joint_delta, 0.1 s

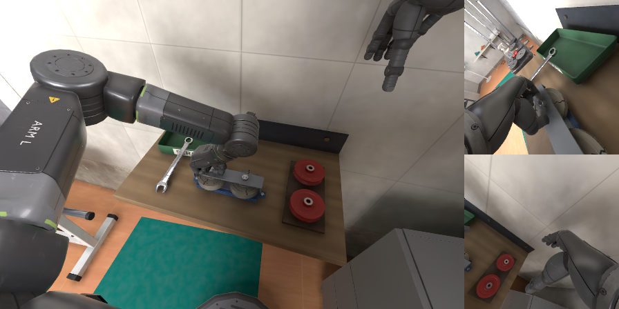R joints 115 37 -74 99 -99 100 -120, 473 -161 1264, 0 0 -100, 100 0 0, 96, tips 15 -12 123, 21 106 124, 4 106 125, -13 107 122, -28 104 102. L joints 100 26 -114 107 79 -102 160, 426 160 940, 0 0 -100, -18 -98 0, 5, tips 17 -32 106, 18 -60 109, 7 -45 62, -10 -42 56, -22 -42 51. Torso joints 324. Base. Head 14 46. Camera 81 -3 1418, 66 18 -73, 24 -97 -2

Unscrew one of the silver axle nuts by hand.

R502499501498502502499500 L516475482452579501571495t500496498i501508496m500500500r500500500l501501501 T498 B500500500
